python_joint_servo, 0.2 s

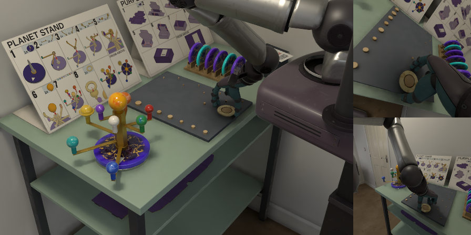R joints -27 82 -41 127 -23 -65 50, 406 -73 32, 0 0 -100, 100 -2 0, 72, tips 15 3 125, 24 90 125, 6 90 125, -10 40 66, -21 39 60. Torso joints 863. Base. Camera -308 833 764, 60 -57 -56, -69 -72 0
arm.servo_j([-0.465, 1.424, -0.710, 2.222, -0.401, -1.135, 0.879])
arm.gripper.move(0.072)
arm.move_thumb(0.015, 0.003, 0.125)
arm.move_index(0.024, 0.090, 0.125)
arm.move_middle(0.006, 0.090, 0.125)
arm.move_ring(-0.010, 0.040, 0.066)
arm.move_little(-0.021, 0.039, 0.060)
torso.move(0.863)
base.move(0.000, 0.000, 0.000)

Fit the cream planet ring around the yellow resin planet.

arm.servo_j([-0.462, 1.441, -0.697, 2.211, -0.383, -1.138, 0.872])
arm.move_ring(-0.010, 0.040, 0.065)
